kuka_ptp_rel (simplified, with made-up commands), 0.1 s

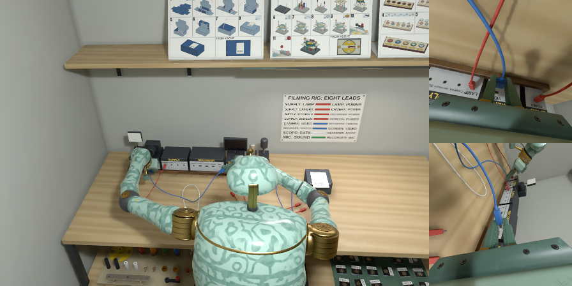R joints 86 6 -70 81 81 -42 98, 609 186 142, 31 87 -39, 15 36 92, 11. L joints 77 68 -52 66 98 -75 20, 640 587 58, 53 4 -85, -8 100 -1, 19. Torso joints 188. Base. Camera -769 -91 1262, 80 19 -57, 20 -98 -4

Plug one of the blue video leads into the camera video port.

R: GRIP(0.0)
L: PTP_REL {A1 0.67, A2 -1.17, A3 0.06, A4 -1.36, A5 -0.73, A6 -0.04, A7 -0.17}
L: GRIP(0.0)
